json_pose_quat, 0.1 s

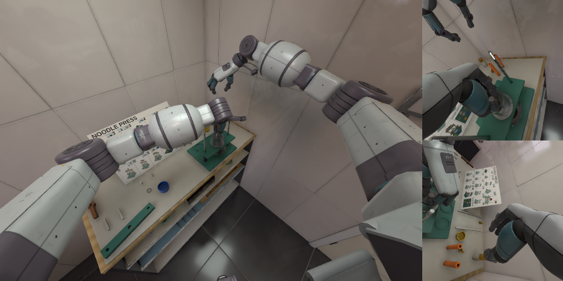R 861 -271 1161, 41 -2 -91, 4 100 0, 50, tips 21 22 154, 33 92 155, 9 92 155. L 661 -205 1009, 0 3 -100, -98 18 0, 11, tips 22 -40 153, 34 -70 154, 9 -74 155. Base. Head -15 46. Camera 121 -21 1539, 67 -18 -72, -26 -97 0
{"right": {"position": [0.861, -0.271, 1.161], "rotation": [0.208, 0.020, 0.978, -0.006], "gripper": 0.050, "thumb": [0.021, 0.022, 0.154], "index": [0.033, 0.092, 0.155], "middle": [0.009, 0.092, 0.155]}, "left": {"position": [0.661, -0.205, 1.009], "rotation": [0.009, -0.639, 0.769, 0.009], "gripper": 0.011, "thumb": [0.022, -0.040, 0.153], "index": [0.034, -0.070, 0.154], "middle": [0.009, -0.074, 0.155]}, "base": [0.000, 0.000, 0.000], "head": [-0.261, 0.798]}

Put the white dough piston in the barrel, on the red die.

{"right": {"position": [0.868, -0.271, 1.106], "rotation": [0.182, 0.050, 0.982, -0.011], "gripper": 0.042, "thumb": [0.021, 0.025, 0.154], "index": [0.033, 0.088, 0.155], "middle": [0.009, 0.087, 0.155]}, "left": {"position": [0.662, -0.205, 1.030], "gripper": 0.022, "thumb": [0.022, -0.034, 0.153], "index": [0.034, -0.079, 0.154], "middle": [0.009, -0.081, 0.155]}}
